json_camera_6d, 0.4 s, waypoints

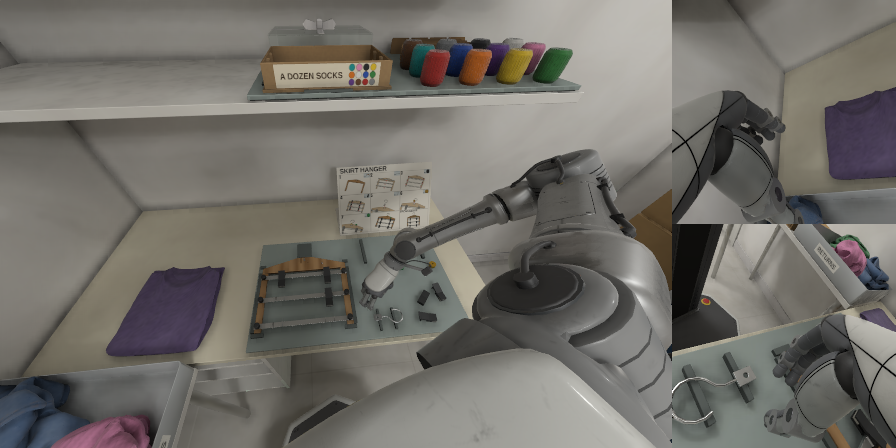R 130 249 738, -1 69 72, -79 44 -43, 36, tips 14 25 135, 26 77 136, 7 76 135, -11 43 71. L -606 185 323, 0 70 72, 48 63 -61, 104, tips 9 10 133, 25 -112 135, 6 -113 135, -11 -113 131. Base. Head -29 46. Camera 1534, 0 -70 -72
{"right": {"position": [0.130, 0.249, 0.738], "rotation": [0.611, 0.577, -0.541, -0.791, 0.436, -0.429], "gripper": 0.036, "thumb": [0.014, 0.025, 0.135], "index": [0.026, 0.077, 0.136], "middle": [0.007, 0.076, 0.135], "ring": [-0.011, 0.043, 0.071]}, "left": {"position": [-0.606, 0.185, 0.323], "rotation": [0.878, -0.343, 0.334, 0.479, 0.629, -0.612], "gripper": 0.104, "thumb": [0.009, 0.010, 0.133], "index": [0.025, -0.112, 0.135], "middle": [0.006, -0.113, 0.135], "ring": [-0.011, -0.113, 0.131]}, "base": [0.000, 0.000, 0.000], "head": [-0.499, 0.798]}

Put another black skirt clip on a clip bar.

{"right": {"position": [0.248, 0.266, 0.721], "rotation": [0.900, 0.313, -0.303, -0.436, 0.641, -0.632], "gripper": 0.036, "thumb": [0.014, 0.024, 0.135], "index": [0.026, 0.076, 0.136], "middle": [0.007, 0.077, 0.135], "ring": [-0.011, 0.044, 0.071]}, "left": {"position": [-0.606, 0.185, 0.323], "rotation": [0.878, -0.343, 0.334, 0.479, 0.629, -0.613], "gripper": 0.104, "thumb": [0.009, 0.010, 0.133], "index": [0.025, -0.112, 0.135], "middle": [0.006, -0.113, 0.135], "ring": [-0.011, -0.113, 0.131]}, "base": [0.000, 0.000, 0.000], "head": [-0.499, 0.798]}
